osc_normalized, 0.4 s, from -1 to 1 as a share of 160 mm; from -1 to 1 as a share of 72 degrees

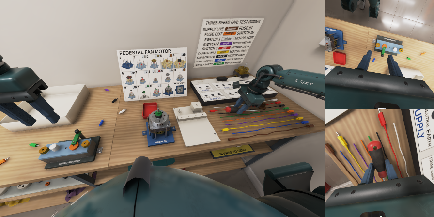R 445 -478 60, 5 8 -100, 98 -19 3, 32. L 332 259 260, 0 0 -100, -1 100 0, 46. Base. Head -10 45. Camera 110 -13 472, 70 -12 -71, -17 -99 0

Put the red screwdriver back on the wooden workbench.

[0.007, -0.029, -0.152, -0.014, -0.004, -0.001, 1.00, 0.000, 0.000, 0.000, 0.000, 0.000, 0.000, 0.17, 0.000, 0.000, 0.000, 0.000, 0.000]
